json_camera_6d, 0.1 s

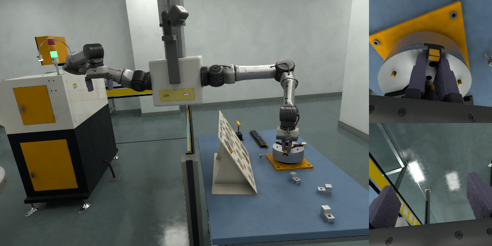R -414 -172 1214, 9 95 30, -99 4 16, 94. L 508 124 1225, 9 95 30, -86 -8 50, 16. Base. Camera 628, -9 -95 -30
{"right": {"position": [-0.414, -0.172, 1.214], "rotation": [-0.142, 0.309, -0.940, -0.986, 0.038, 0.162], "gripper": 0.094}, "left": {"position": [0.508, 0.124, 1.225], "rotation": [-0.498, 0.301, -0.813, -0.863, -0.080, 0.499], "gripper": 0.016}, "base": [0.000, 0.000, 0.000]}

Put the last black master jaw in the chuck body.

{"right": {"position": [-0.413, -0.172, 1.215], "rotation": [-0.142, 0.310, -0.940, -0.986, 0.038, 0.162], "gripper": 0.094}, "left": {"position": [0.509, 0.124, 1.226], "rotation": [-0.498, 0.302, -0.813, -0.863, -0.080, 0.499], "gripper": 0.031}, "base": [0.000, 0.000, 0.000]}
